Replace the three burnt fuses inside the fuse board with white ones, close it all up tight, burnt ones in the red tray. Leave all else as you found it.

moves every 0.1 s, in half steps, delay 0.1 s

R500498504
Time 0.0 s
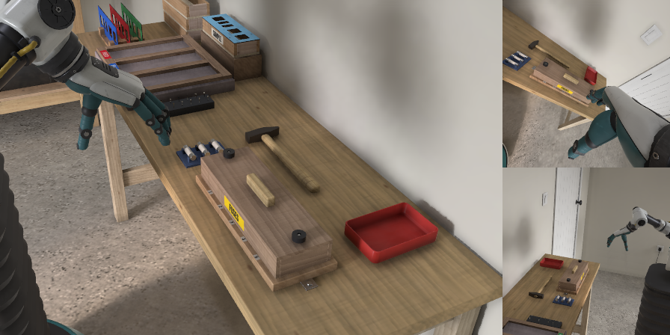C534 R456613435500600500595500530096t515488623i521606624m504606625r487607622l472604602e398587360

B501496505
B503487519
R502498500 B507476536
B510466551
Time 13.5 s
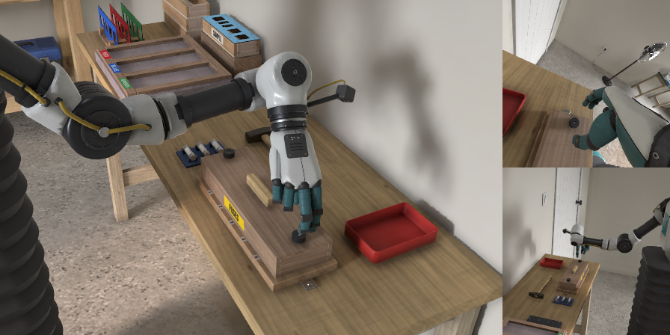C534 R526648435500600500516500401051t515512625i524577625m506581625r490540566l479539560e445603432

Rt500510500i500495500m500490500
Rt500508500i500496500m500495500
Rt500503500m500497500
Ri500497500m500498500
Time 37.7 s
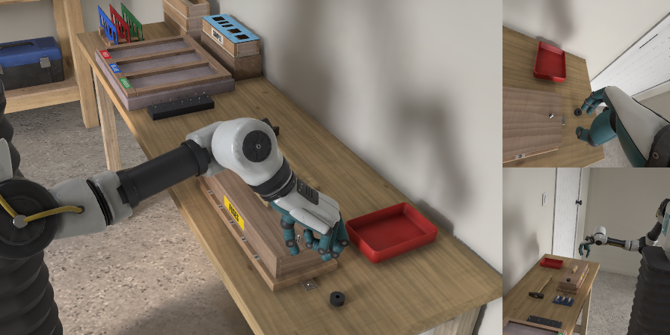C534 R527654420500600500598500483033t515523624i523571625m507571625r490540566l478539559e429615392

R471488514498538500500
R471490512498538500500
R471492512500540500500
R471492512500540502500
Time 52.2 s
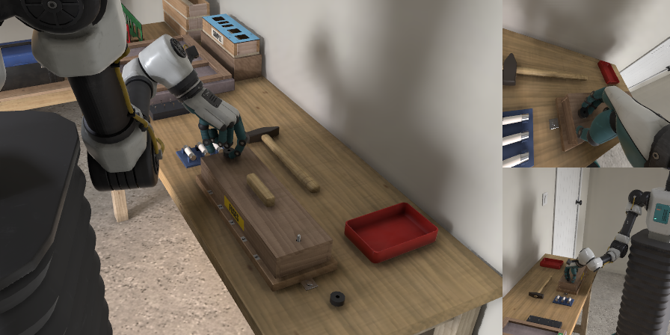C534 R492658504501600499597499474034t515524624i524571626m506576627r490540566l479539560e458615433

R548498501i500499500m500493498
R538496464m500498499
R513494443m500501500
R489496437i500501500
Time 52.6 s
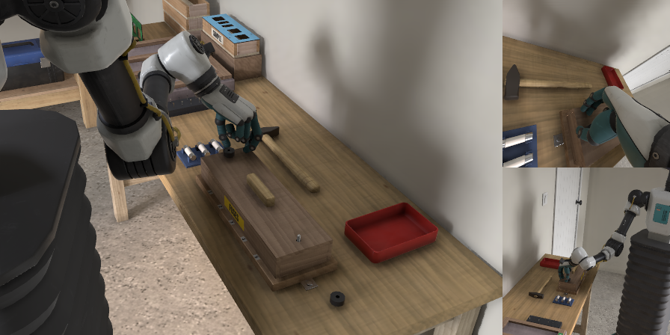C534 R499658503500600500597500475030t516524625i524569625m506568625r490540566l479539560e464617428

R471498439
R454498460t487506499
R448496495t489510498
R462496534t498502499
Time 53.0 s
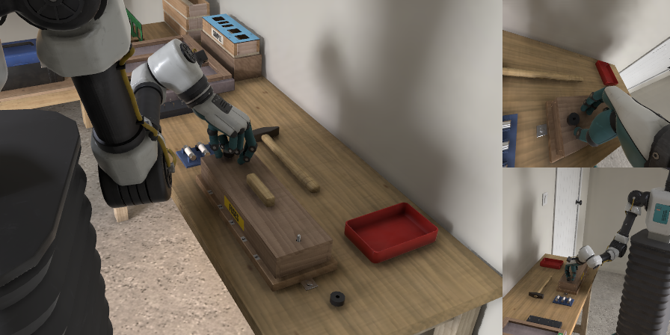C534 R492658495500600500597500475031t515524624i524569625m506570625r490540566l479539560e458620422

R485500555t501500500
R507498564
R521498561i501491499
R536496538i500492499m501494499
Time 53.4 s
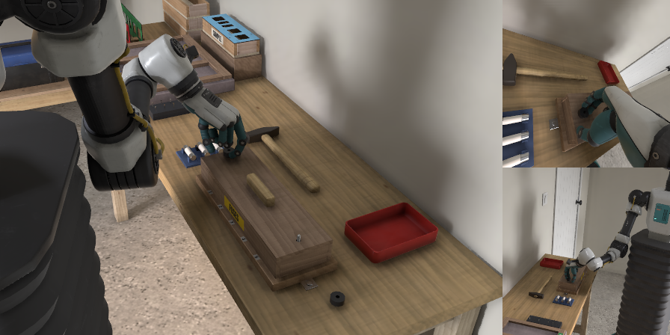C534 R492658504501600500597499474034t515525624i524572626m505576626r490540566l479539560e458615433

R548498501i500498500m501493499
R536496464i500501500m500498500
R513496443
R489494437m500501500
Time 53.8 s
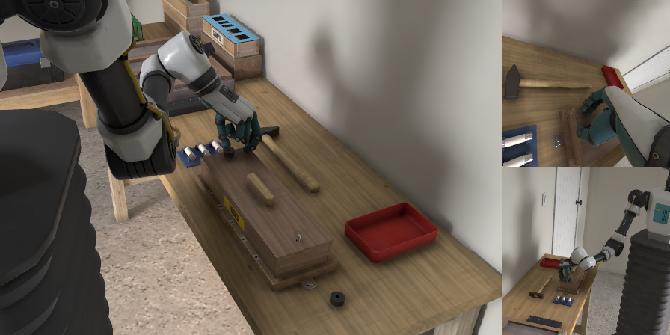C534 R499658503500600500597500475030t516524624i524569625m506569625r490540566l479539560e464617428

R473498439
R454500460t489506500
R448498495t490509499
R460496534t498502500
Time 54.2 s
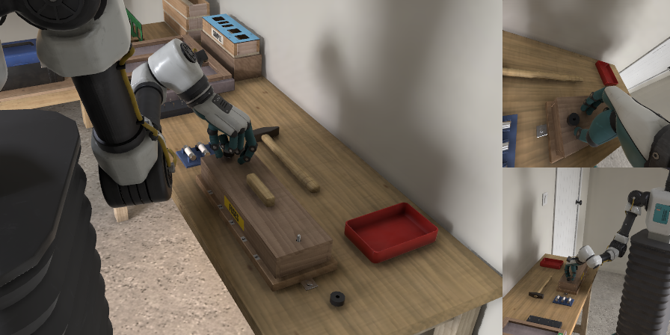C534 R492658495500600500597500475031t516524625i524569625m507569625r490540566l479539560e458620422

R485498555
R507496566t502499500
R519498561i500490499
R522498535i500492499m501494499
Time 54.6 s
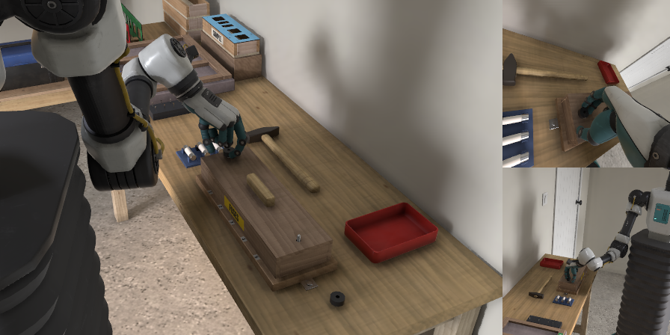C534 R492658504501600500597499474034t515525625i524572626m506576627r490540566l479539560e457615433

R522498497i500498500m500493498
R510498465i500501500m500498499
R498498454
R492498466m500501501
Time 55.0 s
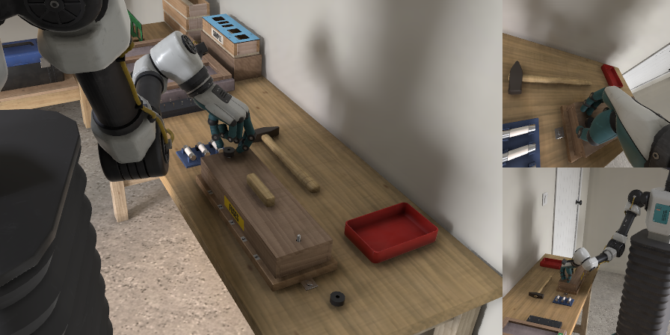C534 R495658503500600500597500475029t515524624i524569625m506569625r490540566l479539560e460617428

hold
R498498500
hold
hold
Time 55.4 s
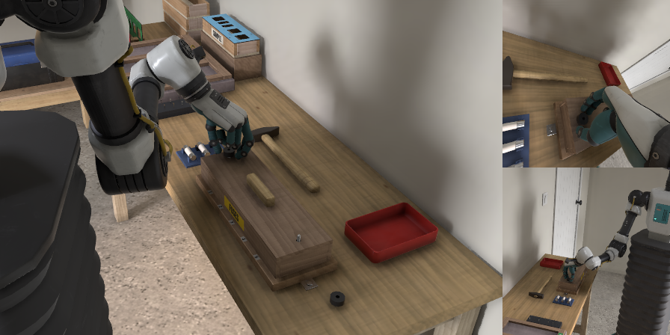C534 R494659500500600500597500475030t515524624i524569625m506570626r490540566l479539560e460618427

hold
R498496498500498500500t500505500i500496500m500494500
R498496498500496500500
R498496498500496500500t500505500i500496500m500494499
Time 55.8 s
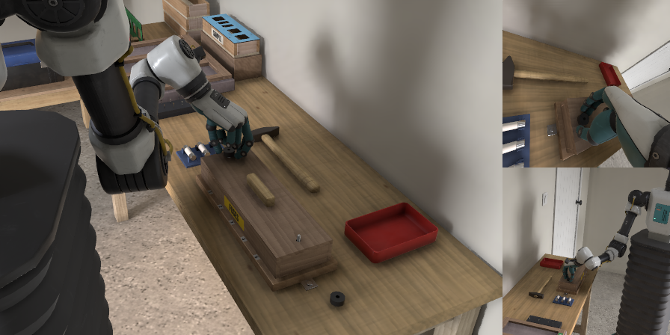C534 R494658501500600500597500477023t515528624i524566625m506565626r490540566l479539560e460618427

R498496498500488500500t500501500i500499500m500498499
R500496498500452500500t501509497i499496499m500496498r500500499l500500499
R500496498500414500500t502521493i499491497m499491496r500500497l500500497
R500496498502396500500t502521493i499491497m499491496l501500497
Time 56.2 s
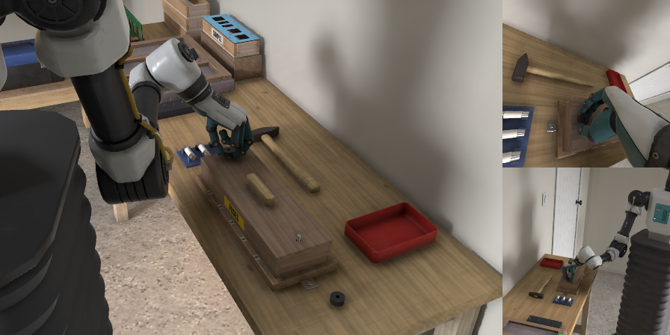C534 R494659501500600499600500510017t516531624i523563625m506562624r490540564l478539558e462621418

R500494498502390500500t501521492i499491497m500491496r500500497
R500494500502388500500t501524491i498490497m500490496r500500497l501501498
R500494500502390500500t500526489i498488496m500488495l501500498
R500494500502390500500t501528488i498487495r500500497l500500498
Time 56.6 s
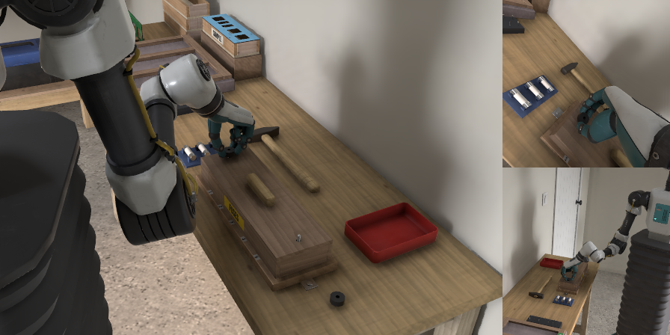C534 R494659500500600500562500579015t517532624i524563625m506561624r491540561l479540555e477621401

R498496500500392500500l500500498
R498494502500396500500t500525490i498488496r500501497l500500498
R498494502500400502500t499521492i498490497m500490496l500501498
R498494500500404502500t499519493i498491497m500491496r499501498l500501498
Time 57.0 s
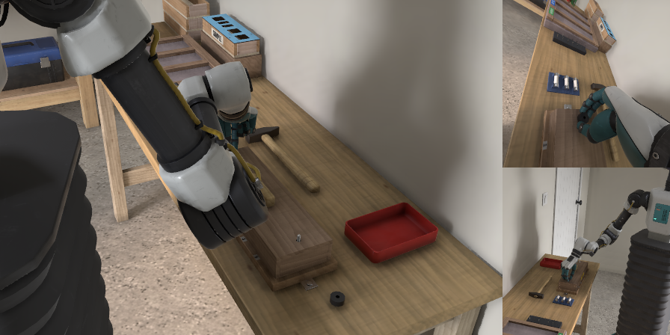C534 R494659500501600499490501599015t517532623i524563625m506561624r491541558l479540553e500611397

R498496500500410502500t498517494i498492498m500492497r499501499
R498496500500412502500t499514495i498493498m500493497r499501499l500501499
R498496500500412502500t499513496r500502499
R498496500498412502500m500492497
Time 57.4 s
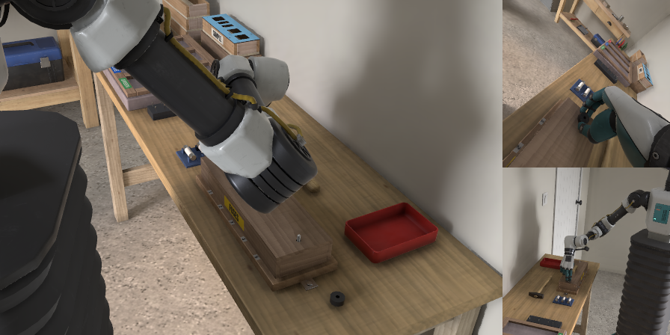C534 R494658500501600500432500573016t515532623i524564625m506563625r490542556l478541551e510602405

R498496500498408502500t501516494i499491497m500490496
R498496500498400502500t502519493m500489495
R498496500500394500500t502520493i498491497
R498496500500392500500t502522492i498490497m499488495
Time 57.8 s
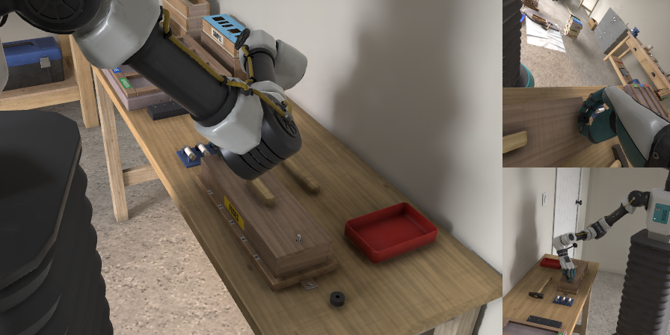C534 R494658501500600500400500510015t515532623i524563625m506562625r490543556l478541551e502603425

R496494498498418500500t502523491i498489496
R496490498498462500500
R498486496t502522492i498490497
R498482496
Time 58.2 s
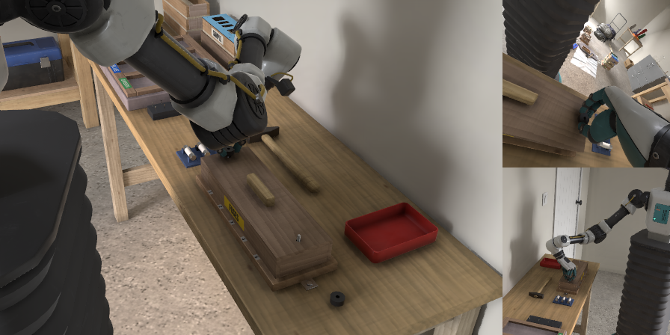C534 R494657501499600500404499473015t514532623i524562624m505562624r490543556l478541551e495602436

R498478496t501513496i498495498m501493497
R498474498t501511497i498495499m501494498
R500476500t501510497i499496499
R500480500m500494498
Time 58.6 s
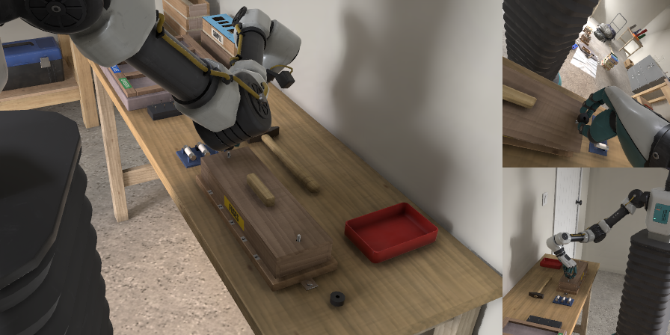C534 R494653501500600500404500473016t515532624i524563625m506562625r490543556l478541551e496601435

R498486498t501510497
hold
hold
Rt501511497i498494498m500493497
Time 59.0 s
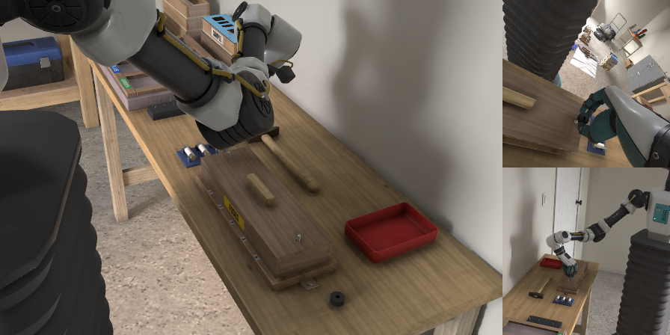C534 R494652501500600500404500473016t515532624i524563625m506562625r490543556l478541551e497601435

R500498502500504500500
R502498508500512500500
R507498516500522500500t501513496
R511498521500528500500
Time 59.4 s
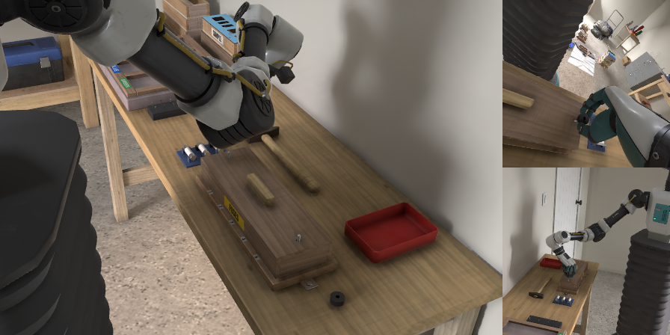C534 R495652503499600500402499482016t515531624i523563625m506562625r490543556l478541551e497600435

R513498525500532500500t500514496m500493497
R511498527500536498500
R511500527502538498500
R511500527502536500500t501515495i499493497m500492496
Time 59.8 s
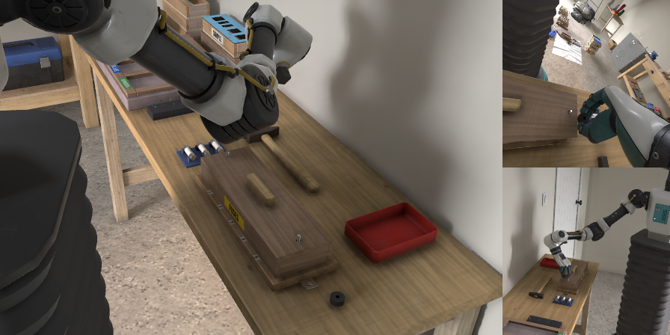C534 R498653510500600500401500511016t515531624i523563625m506562625r490543556l478541551e499599436

R513502525500536500500
R513502527502536500500t501514496i499494498m500493497
R511504527502536500500t501518494i499492498m500491497
R511504527500536498500
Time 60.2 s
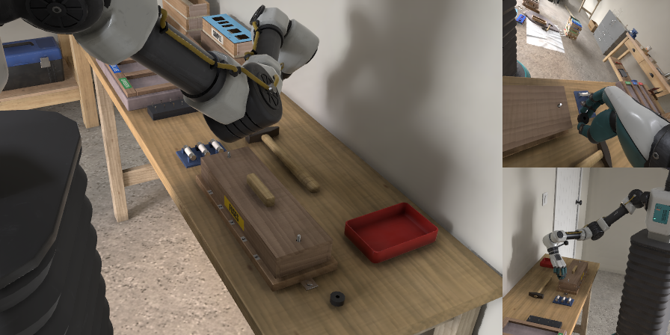C534 R501654516499600499407500537016t515532624i524563624m506562625r490543556l478541551e500598436

R511504527500536498500m500491496
R511504527502536500500i498491497
R513512527502536500500t501515495i498492498
R513520527502536500500t501514495i498493498m500492497
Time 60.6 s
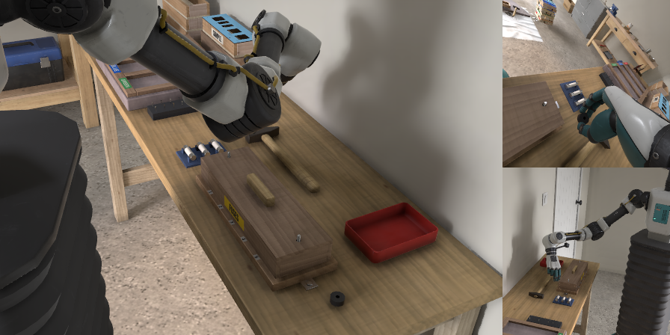C534 R504656521499600499418500557016t515532624i524563625m506562624r490543556l478541551e499598436

R511532525502534498500t501515495
R509542524500530498500t501518494i498492497m499491496
R505552518500522500500t501520493i498490497m499490496
R501556510502514500500t501521492m499489495
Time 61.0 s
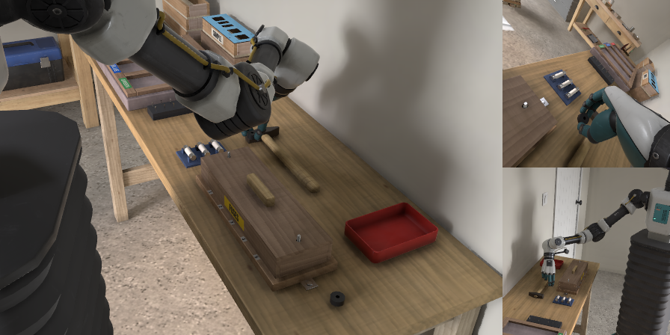C534 R507666527499600499432500574016t515532624i523563625m506562624r490543556l478541551e494599440

R500552502502508498500t502522492i498489496m500489495
R500540498
R498524496
R496510498t501520493i498490497
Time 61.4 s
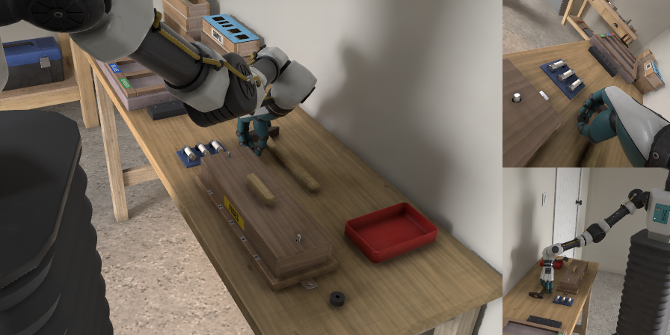C534 R507676527500600500435500576015t515532624i523563624m506561624r490543556l478541551e491597445

Rt500513496i499494498m500493497
R498496496t500512496m500494497
hold
Ri499494498
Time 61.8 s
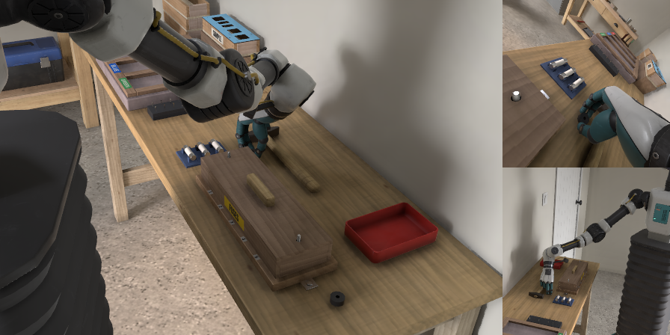C534 R507676527500600500435500576016t515531623i524563624m506562624r490543556l478541551e490596446

Rt500510497i499495498m500495498
Rt500503499i500498499m500498499
Rt500499500i500501500m500501500
Rt500497500i500503500m500503500
Rt500495500i500505500m500505500
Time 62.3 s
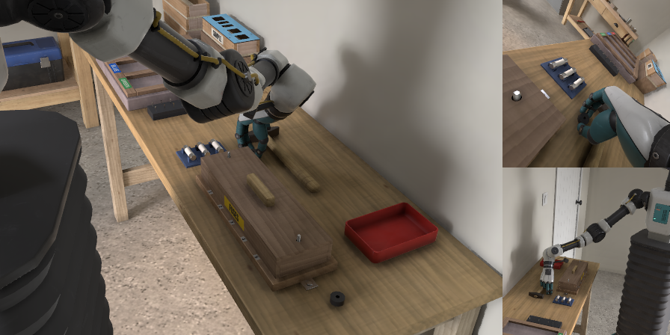C534 R507676527500600500435500576020t515529624i524565624m505563624r490543556l478541551e490596446

Rt500493501i500508501m500508501r500500503l500499501
Ri500505501r500499504l500498505
Rm501503501r500498507l500499504
R498492498m501501500r500499504l500499503
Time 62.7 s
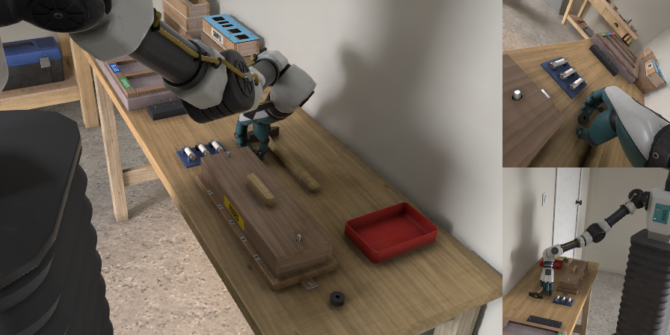C534 R507676527500600500435500576033t515523624i524571625m506571625r490541560l478540555e490596446

R498484498r500501503l500500502
R498470498r500500502
R498452496l501500502
R498436494
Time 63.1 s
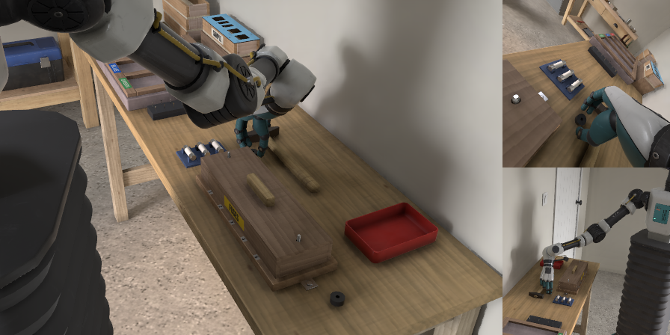C534 R507671527500600500435500576034t515522625i524571625m506571625r490541564l478540557e492599442

R498430494r500500502l500500502
R500430492500504500500r500499502l500500502
R499444484500514500500
R501462472500522500500
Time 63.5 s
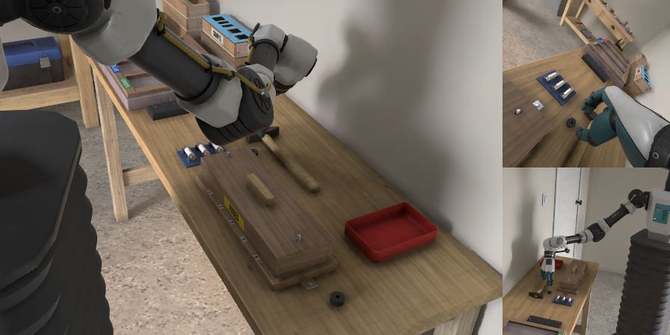C534 R507657525501600500440500580034t515522625i524571625m506571625r490540566l478539560e498600433

R500476462500530502500
R500486458500536502500
R500490456500538500500
R500490456500538500500
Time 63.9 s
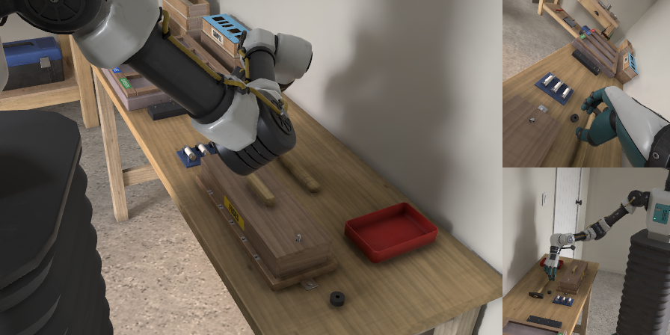C534 R508654518500600500459500591034t515522625i524571625m506571625r490540566l478539560e505603418

R500490456500538500500
R500490456500538500500
R500490456500538502500
R500490456500538502500
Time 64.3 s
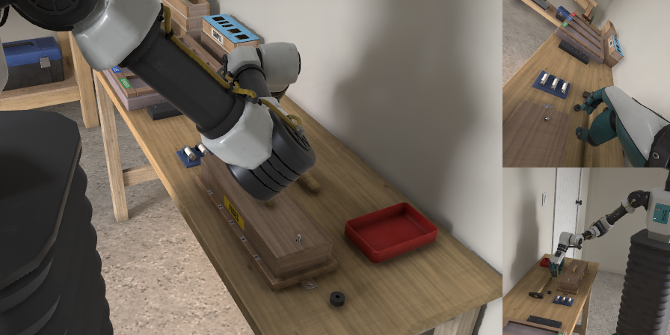C534 R508653508500600500486500599034t515522625i524571625m506571625r490540566l478539560e510602404

R500492456500538500500
R500492456500538500500
R502492458498538500500
R502492458498538500500
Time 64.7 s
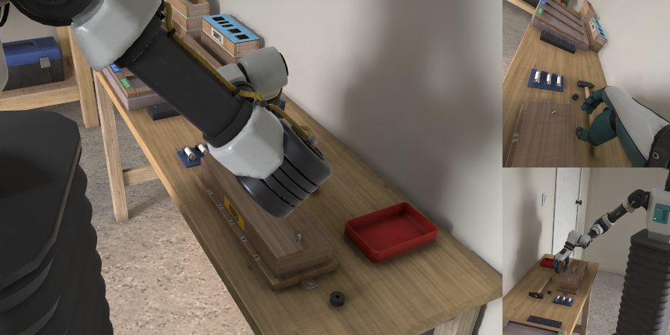C534 R509651499500600500514500599034t515522625i524571625m507571625r490540566l478539560e513600394

R500492458500538500500
R500492458500538500500
R500494458500538500500
R500496458498538500500
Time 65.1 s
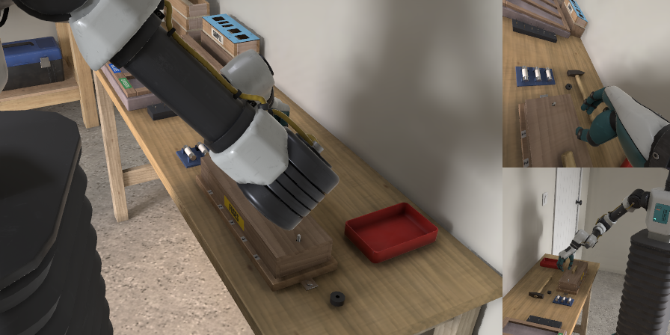C534 R509650490500600501541500591034t515522625i524571625m507571625r490540566l478539560e513599387

R500496458498538500500
R500494458500538500500
R500496458500538500500
R500496458498538500500
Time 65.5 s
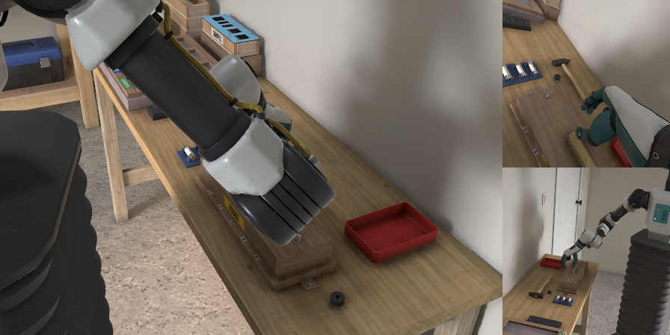C534 R509649480499600501565500576034t515522625i524571625m507571625r490540566l478539560e511600382

R500496458498538498500
R500496458498536498500
R500494460500534500500
R500494464500532500500
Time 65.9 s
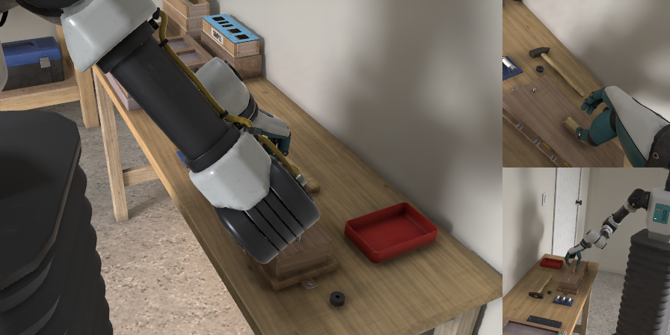C534 R510649471500600501583500556034t515522625i524571625m507571625r490540566l478539560e507603378

R499498474498526500500
R499498484498518500500
hold
R498498498
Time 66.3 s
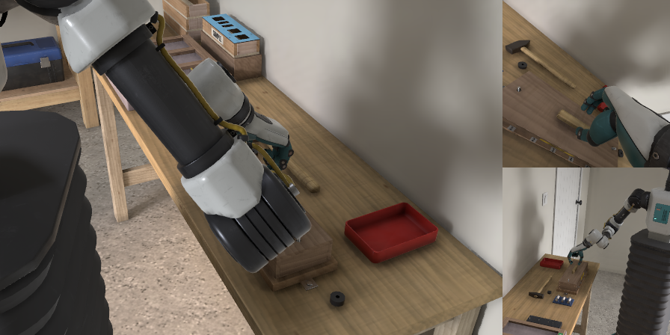C534 R510649467500600500590500543034t515522625i524571625m507571625r490540566l478539560e505604377

hold
hold
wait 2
R496498504
R494500506
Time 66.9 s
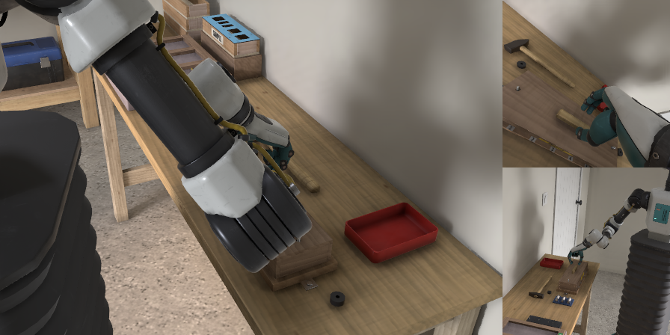C534 R510649467499600500590500544034t515522625i524571625m507571625r490540566l478539560e505604377

hold
hold
R498504504t500499500i500501500m500501500
R498512504500500498500
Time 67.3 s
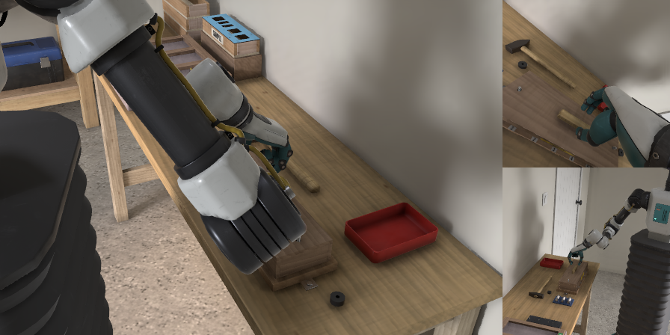C534 R510649467499600500590500544034t515522625i524571625m507571625r490540566l478539560e503606377

R498524504
R496532504
R498534504
R498530502
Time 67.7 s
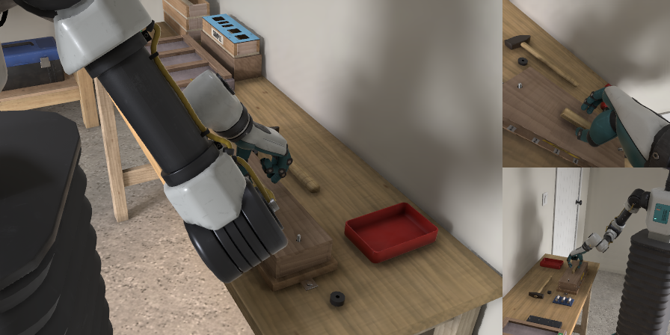C534 R510656468500600500590500544036t515522625i524572625m507572625r490540566l478539560e497610377

R498520502
R498510500
hold
hold
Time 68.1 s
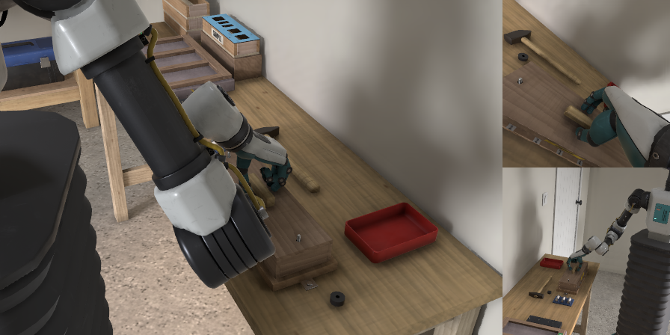C534 R510659468500600500590500544036t515522625i524572625m507572625r490540566l478539560e495611376

R496498502
hold
hold
Rt500507500i500495500m500495500
Rt500513500i500489500m500489500
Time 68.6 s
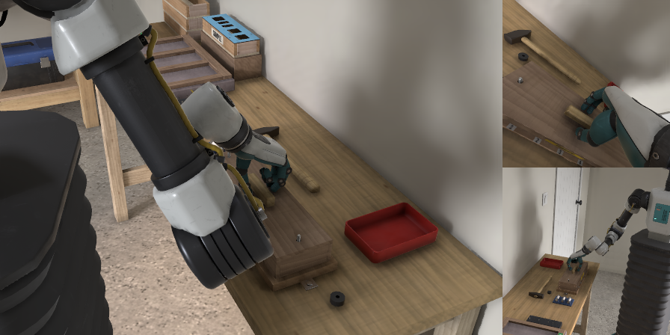C534 R510659468500600500590500544033t515523625i524571625m507571625r490540566l478539560e495611376

Ri500488500m500489500
Rt501507498i499497499m500497499r500500499
Rt503523491i498491497m499492496r500500497l501500498
Rt504534484i497486494m499487493
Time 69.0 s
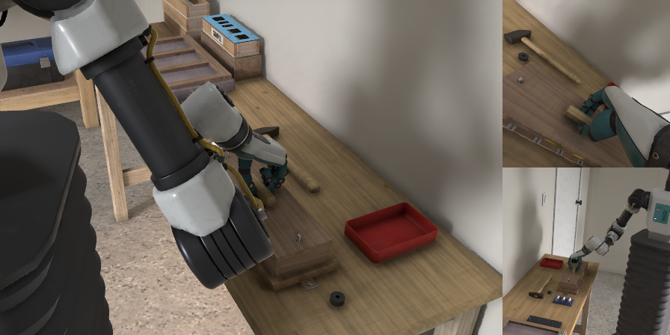C534 R510659468500600500590500544013t515534624i523562625m506562624r490540564l479539559e495611376

Rt506542476i497479491m499480490r500500497l501500497
R500496502t507546470i497475488m499478487r500500497
Rt507546470i497474488m497476487r500500497l500500498
R500490502t507544472i497476489m497478488r500500497l500500498
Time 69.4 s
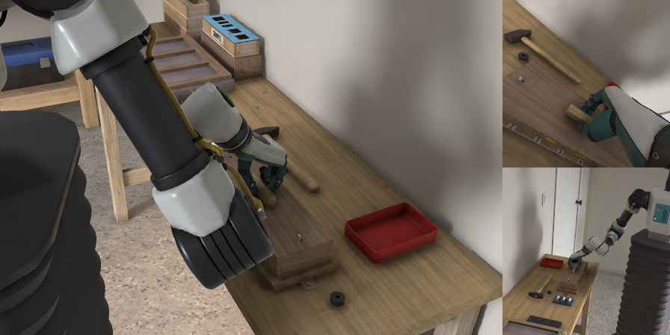C534 R509659468500600500590500544011t514535623i521561624m506561624r490540561l479540556e495611376

R500484502t507542475i499477490m499479489r500500497l500500498
R498474502t506538479i496480492m500481491l500501498
R498464502t503535483i492485494m500486493r500501498l500501498
R496452502t501528488i494488496m498489495r499501498l500501498
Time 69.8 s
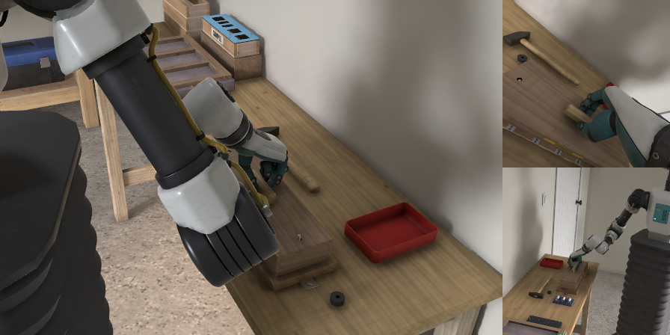C534 R510655468500600500590500543012t516534624i524561625m508561624r491540558l479540553e498609377

R496444502t501522491i498490496m497491496l500501498
R496436502t502519493i498491497m500492496r500501499
R498438502t502518494l500501499
R498450502t502522492i498489496m500490496r500502499
